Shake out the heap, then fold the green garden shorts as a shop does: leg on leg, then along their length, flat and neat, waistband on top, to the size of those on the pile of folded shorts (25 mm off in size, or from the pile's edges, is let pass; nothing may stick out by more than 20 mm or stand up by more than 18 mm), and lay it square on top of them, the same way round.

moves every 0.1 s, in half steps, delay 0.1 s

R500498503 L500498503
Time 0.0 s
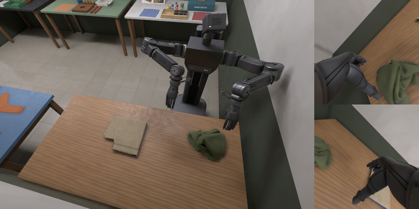C555 R519689385500600500469500405080t513490603i518589604m503590605r489590602l476588586e479641468 L593689347500600500531500595081t513510603i518411604m503410605r489410602l476412586e665652410

B501495500
B502484500
B504469500
B505455499
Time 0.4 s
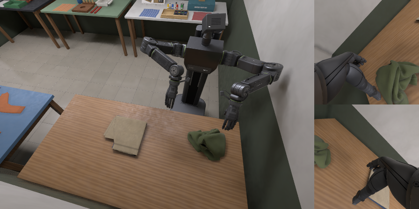C555 R515689385499600501469500405080t513490603i518589604m503590605r489590602l476588586e473641469 L588690348499600500531500595081t513510603i518411604m503410605r489410602l476412586e658652411

B506445499
B507441499
B507442500
B506449500
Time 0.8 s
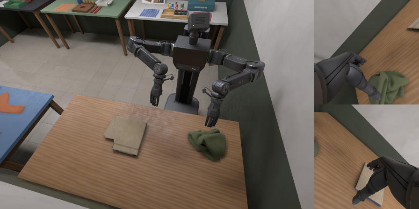C555 R488689391501600500469500405080t513490603i518589604m503590605r489590602l476588586e450641474 L562689354500600500531500595081t513510603i518411604m503410605r489410602l476412586e635652415

B505461500
B503476499
hold
hold
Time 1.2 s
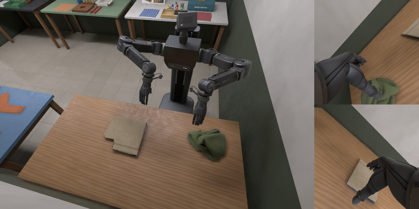C555 R476689393501600500469500405080t513490603i518589604m503590605r489590602l476588586e439640476 L550689356500600500531500595081t513510603i518411604m503410605r489410602l476412586e624652417

hold
hold
hold
hold
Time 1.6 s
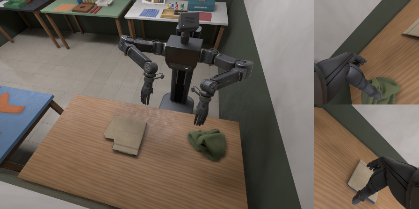C555 R478689393500600500469500405080t513490603i518589604m503590605r489590602l476588586e439641476 L552689355500600500531500595081t513510603i518411604m503410605r489410602l476412586e624652417

hold
hold
hold
hold
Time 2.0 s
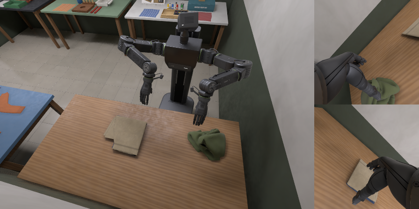C555 R478689393500600500469500405080t513490603i518589604m503590605r489590602l476588586e439641476 L551689356500600500531500595081t513510603i518411604m503410605r489410602l476412586e624652417

hold
L510500505t500499500i500501500m500501500r500501500l500501500
L524502506500498500500t500494501i500506501m500507500r500507500l500505503
L549506510500494500500t500491501i500511501m500512500r500512500l500508504
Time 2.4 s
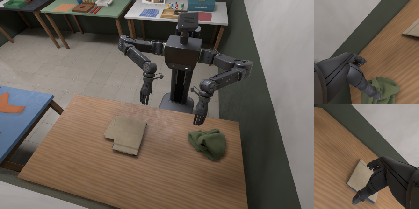C555 R478689393500600500469500405080t513490603i518589604m503590605r489590602l476588586e439641476 L553690356500600500531500595081t513508604i518414605m503413605r490412602l476414587e625652418

L573512513500492500500t500492501i500507501m500512500r500511500
L592522518500490500500t500494500i500505500m500505500r500505500
L604532518500490500500t500495500i500504500m500503500r500503500l500502501
L605540520500488500500t500489501i500506501m500503500l500502501
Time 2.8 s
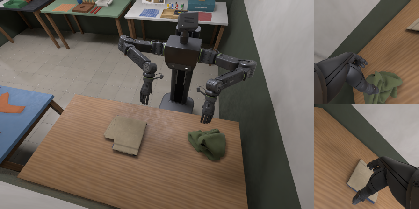C555 R478689393500600500469500405080t513490603i518589604m503590605r489590602l476588586e439641476 L567693358500600500526500597063t513499604i518423606m503423605r490423602l476421590e636656423

L601546521500488500500t500498500i500501500m500501500e569534546
L592552520502488499500
L584556520502488499500i500499499
L577562521502490499500
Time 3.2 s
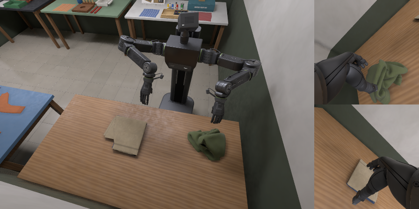C555 R478689393500600500469500405080t513490603i518589604m503590605r489590602l476588586e439641476 L581700361500600500520500598059t513496605i518425606m503425605r490424602l476422591e645661429

L569570522
L564580521499496498500
L560588520500496500500
L550590518500496500500
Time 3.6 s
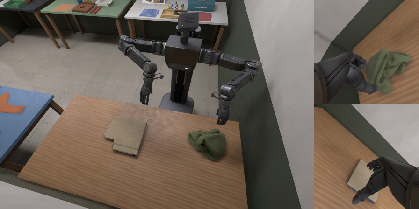C555 R478689393500600500469500405080t513490603i518589604m503590605r489590602l476588586e439641476 L595715364500600500516500599060t513497605i518425605m503424605r490424602l476422591e655670438

L540586515
L527566513
L516546510500498500500
L507524508
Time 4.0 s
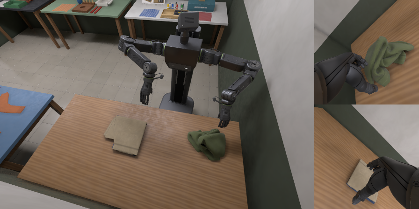C555 R478689393500600500469500405080t513490603i518589604m503590605r489590602l476588586e439641476 L600727366500600500515500599060t513497605i518425605m503424605r490424602l476422591e658674441

hold
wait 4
L500496503
L498494504
hold
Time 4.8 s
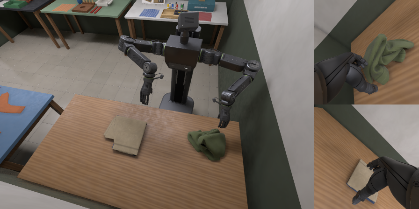C555 R478689393500600500469500405080t513490603i518589604m503590605r489590602l476588586e439641476 L601729366500600500514500599060t513497605i518425605m503424605r490424602l476422591e658675442

hold
hold
hold
L498508501t500495500i500505500m500505500r500505500l501505501
L500520503t500488500i500507500m500503500
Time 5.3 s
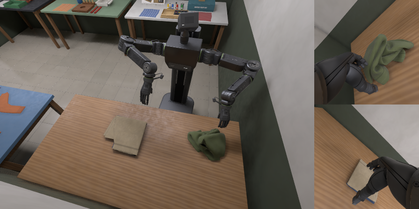C555 R478689393500600500469500405080t513490603i518589604m503590605r489590602l476588586e439641476 L601728366500600500514500599059t513496605i518425605m503425605r490424602l476423591e658675442

L500542503t500498500i500502500r500501500
L501560504499500498500t500493500i500505500m500503500r500501500
L501574504t500503500i500499500m500502500e489506488
L501580504i500499500e487504482
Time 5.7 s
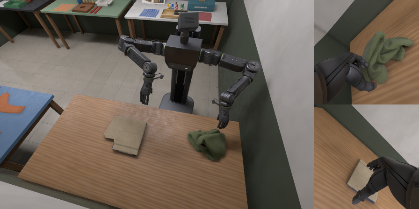C555 R478689393500600500469500405080t513490603i518589604m503590605r489590602l476588586e439641476 L601734366500600500514500599048t513490605i518430605m503428605r490427602l477427592e658676441

L501578504i500498500
L501576504
L501560504
L501544504
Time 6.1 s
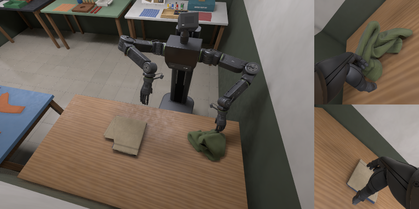C555 R478689393500600500469500405080t513490603i518589604m503590605r489590602l476588586e439641476 L601749367500600500514500599050t513492605i518429605m503429605r490428602l477427592e656678438

hold
hold
L500500503
hold
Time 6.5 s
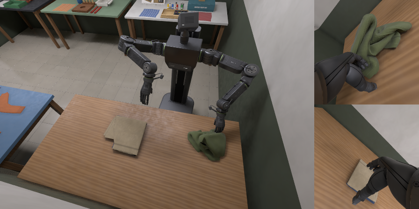C555 R478689393500600500469500405080t513490603i518589604m503590605r489590602l476588586e439641476 L601754367500600500514500599050t513492605i518429605m503429605r490428602l477427592e655678437

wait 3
L500500503
L498504501
L498510501
L498512501
L500514503
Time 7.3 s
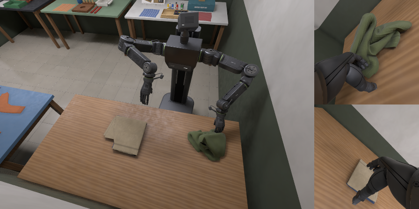C555 R478689393500600500469500405080t513490603i518589604m503590605r489590602l476588586e439641476 L601755367500600500514500599050t513492605i518429605m503430605r490428602l477427592e655679437

L500514503
L500516503
L498516501i500501501m499499500
L498516501
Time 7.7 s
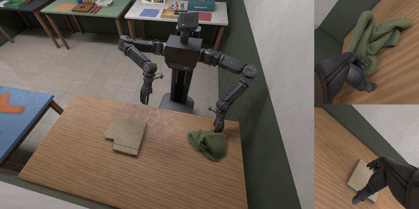C555 R478689393500600500469500405080t513490603i518589604m503590605r489590602l476588586e439641476 L601757367500600499514501599050t513492605i518429605m503430605r490428602l477427592e654679436

L500516503
L501498502m500498501
L501496502i501500500
hold
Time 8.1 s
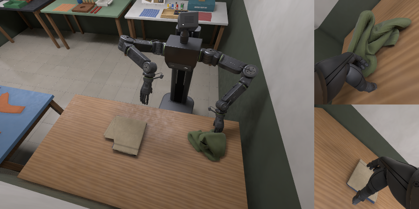C555 R478689393500600500469500405080t513490603i518589604m503590605r489590602l476588586e439641476 L601757367500600499514501599050t513492605i517429606m503430605r490428602l477427592e654680436

Li500500499m500498501
hold
hold
hold
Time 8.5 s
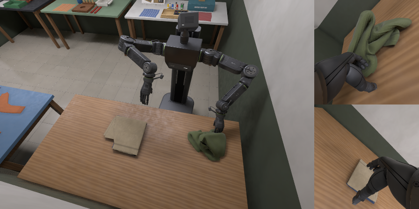C555 R478689393500600500469500405080t513490603i518589604m503590605r489590602l476588586e439641476 L601757367500600499514501599050t513492605i518430605m503429605r490428602l477427592e654679436

hold
Lm501498500
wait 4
L500502503
L500504503i500499501m500499501
hold
hold
Lm499500500
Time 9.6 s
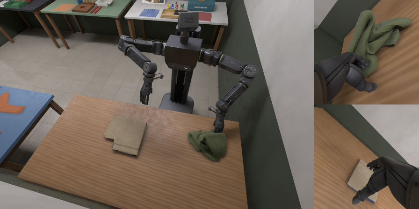C555 R478689393500600500469500405080t513490603i518589604m503590605r489590602l476588586e439641476 L601757367500600499514501599051t513492605i518429606m504429606r490428602l477427592e654679436

L498504501
Li499500499
hold
Li500499499
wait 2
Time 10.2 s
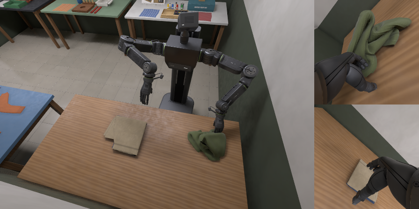C555 R478689393500600500469500405080t513490603i518589604m503590605r489590602l476588586e439641476 L601757367500600499514501599050t513492605i517430605m503429605r490429602l477427592e654680436

hold
Lt500495500i500506501m500505501r500505500l500505500
Lm500505500
Li500505500m500505500r500505500
Lt500496500i500505500m500505500r500505500l499504500
Lt500496500i500505500m500505500r500505500l499504500
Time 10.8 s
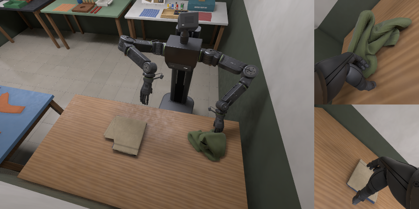C555 R478689393500600500469500405080t513490603i518589604m503590605r489590602l476588586e439641476 L601757367500600499514501599040t513487605i517434606m503434605r490435602l477433592e654680436

Lt500496500i500505500m500505500r500505500l500504500
Lt500496500i500506500m500505500r500505500l500505500
Lt500496500i500506500m500505500r500505500l500505500
Lt500495500i500507500m500505500r500505500l500505500
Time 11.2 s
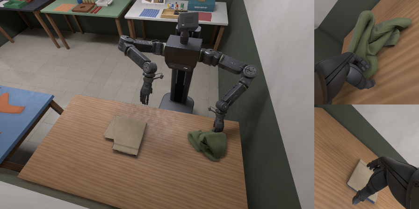C555 R478689393500600500469500405080t513490603i518589604m503590605r489590602l476588586e439641476 L601757367500600499514501599031t513482605i517439606m503439605r490441602l477439592e654680436

Lt500495500i500508499m500505500r500505500l500505500
Lt500495500i500508499m500505500r500505500l500505500
Lt500495499i500508499m500504500r500505500l500505500
Lt500495500m500504501r500505500l500506500
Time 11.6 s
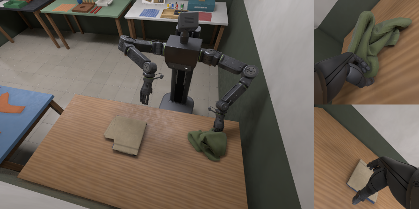C555 R478689393500600500469500405080t513490603i518589604m503590605r489590602l476588586e439641476 L601757367500600499514501599018t513476605i517447606m503444605r490447602l476446592e654680436

Li500506500m500504501r500506500l500506500
Lt499496500i500506500m500505500r500506500l501506500
L501504504t499495500i500506500m500506500r500506500l501506500
Lt500495500i500507500m500505500r500506500l500506500
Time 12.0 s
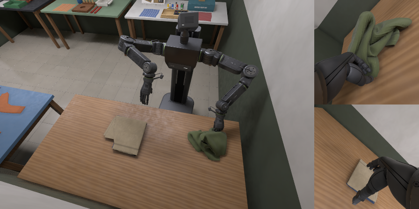C555 R478689393500600500469500405080t513490603i518589604m503590605r489590602l476588586e439641476 L601757367500600499514501599010t513472605i517451606m503448605r490453603l477452592e654680436

Lt500495500i500508499m500505500r500506499l500506500
Lt500493500i500508498m500506500r500506499l500505500
Lt500492499i500507498m500501499
Lt500491499
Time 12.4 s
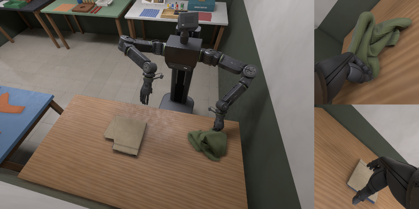C555 R478689393500600500469500405080t513490603i518589604m503590605r489590602l476588586e439641476 L601757367500600499514501599002t513470606i518459605m503451606r489460602l476459592e654680436

Lt500488496i500504498m501505498
Lt502472487i498512494m501510497
Lt505460474i497520489m501513495
L501504502t507458469i496524486m501514493
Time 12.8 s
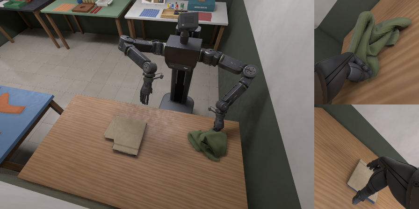C555 R478689393500600500469500405080t513490603i518589604m503590605r489590602l476588586e439641476 L601757367500600499514501599000t512463604i519460605m503452606r490461602l477460592e654680436

hold
Li496522486m500516492
hold
hold
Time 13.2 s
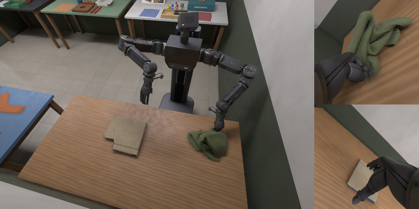C555 R478689393500600500469500405080t513490603i518589604m503590605r489590602l476588586e439641476 L601757367500600499514501599000t512461603i518463604m508451606r490461602l477460592e654680436

L497504503
Lm496516493
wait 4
L500502503
L500504503
hold
hold
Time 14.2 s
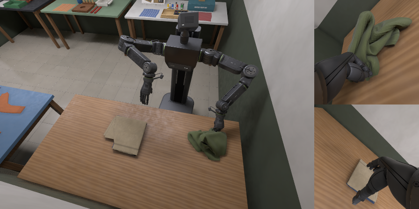C555 R478689393500600500469500405080t513490603i518589604m503590605r489590602l476588586e439641476 L601757367500600499514501599000t512461603i518463604m508451606r490461602l477460592e654680436

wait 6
L498498501500500500500
L500494503
L500488503
L498478504
L498468504
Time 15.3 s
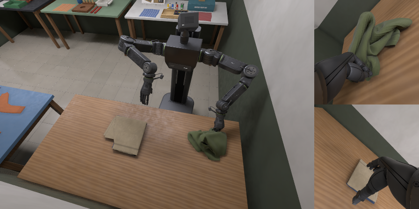C555 R478689393500600500469500405080t513490603i518589604m503590605r489590602l476588586e439641476 L601756367500600499514501599000t511461603i518463604m508450606r490461602l477460592e655679437

L498462504
L500458503
L498454501
L498456501
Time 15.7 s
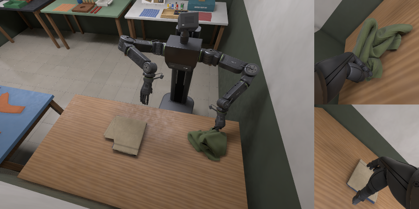C555 R478689393500600500469500405080t513490603i518589604m503590605r489590602l476588586e439641476 L601749367500600499514501599000t510460603i518464603m508450607r490461602l477460592e656678439

L498468501
L500482503i497519487
hold
Lt509463472
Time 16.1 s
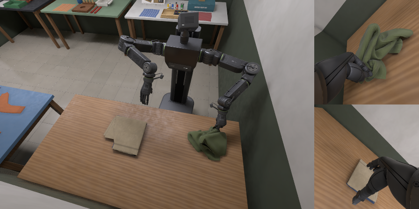C555 R478689393500600500469500405080t513490603i518589604m503590605r489590602l476588586e439641476 L601746367500600499514501599000t510460603i517464603m508450607r490461602l477460592e657678440

hold
hold
Lm496518491
hold
Lt510469475i498516489
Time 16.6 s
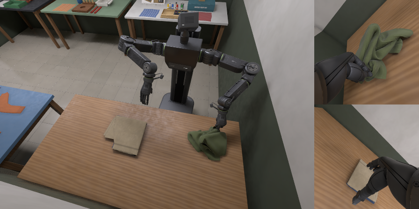C555 R478689393500600500469500405080t513490603i518589604m503590605r489590602l476588586e439641476 L601746367500600499514501599000t509450598i517468601m501450607r490461602l477460592e657678440

Lt509479483i498515490m504512493
Lt508482486m502507496
hold
Li498514491r500497500l500496500
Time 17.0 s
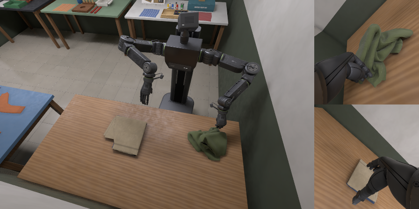C555 R478689393500600500469500405080t513490603i518589604m503590605r489590602l476588586e439641476 L601746367500600499514501599000t510445595i517467602m502459603r490461602l477460592e657678440

Lt508482485
hold
Lt507487489i499511494m502505497
Lt505494494i500506497m502503498
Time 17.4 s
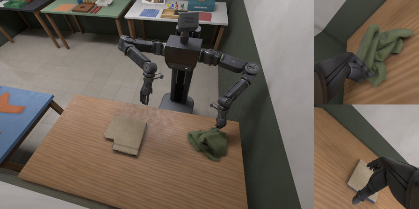C555 R478689393500600500469500405080t513490603i518589604m503590605r489590602l476588586e439641476 L601746367500600499514501599000t510444595i517466602m502459603r490459602l477456592e657678440

Lt504501499i500503499m502501500
Lt502508503i501499501m501499501
Lt500515507i502494502m500497501
Lt499515508i502495502m500496501
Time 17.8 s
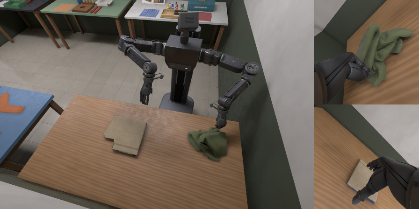C555 R478689393500600500469500405080t513490603i518589604m503590605r489590602l476588586e439641476 L601746367500600499514501599000t512447594i518463604m503459603r490458602l477456592e657678440

Lm499496501
L500498503t498518509i503493502m499492502r500496501l499497500
L501498504497500500500t498529511i504483503m498484503r500488501l499487501
L504498510493500501500t497539509i503473501m499481502r500480501l500480500
L506500516489500502500t498538508i503473501m499483501r500479500l501481500
